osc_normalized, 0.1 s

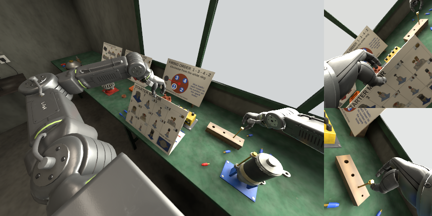R 675 -69 179, 0 0 -100, 89 46 0, 13, tips 12 22 105, 12 57 106, 5 37 62, -8 34 56, -17 32 50. L 454 357 317, 0 0 -100, -98 17 0, 33, tips 12 -16 105, 20 -62 105, 5 -63 106, -8 -34 55, -18 -33 50. Base. Camera 116 54 664, 55 45 -70, 64 -77 0

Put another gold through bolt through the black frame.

[0.003, -0.003, -0.032, 0.000, 0.000, 0.000, 0.68, 0.000, 0.000, 0.000, 0.000, 0.000, 0.000, 0.000, 0.000, 0.000, 0.000, 0.000, 0.000, 0.000, 0.000, 0.000, 0.000, 0.000, 0.000, 0.000, 0.000, 0.000, 0.16, 0.000, 0.000, 0.000, 0.000, 0.000, 0.000, 0.000, 0.000, 0.000, 0.000, 0.000, 0.000, 0.000, 0.000, 0.000, 0.000, 0.000, 0.000]
